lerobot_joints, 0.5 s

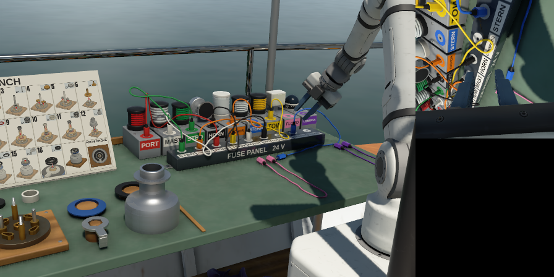R joints 30 31 101 -130 -40 -2, 639 -210 996, 51 28 -82, -75 -33 -58, 28. Torso joints 497. Camera -517 771 1429, 82 -46 -34, -48 -88 3
{"j1.pos": 30.3, "j2.pos": 30.5, "j3.pos": 100.7, "j4.pos": -130.0, "j5.pos": -40.3, "j6.pos": -1.7, "grip.pos": 26, "t1.pos": 497.3}

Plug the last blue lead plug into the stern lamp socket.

{"j1.pos": 29.0, "j2.pos": 48.7, "j3.pos": 73.0, "j4.pos": -147.6, "j5.pos": -79.4, "j6.pos": 35.6, "grip.pos": 26, "t1.pos": 497.2}
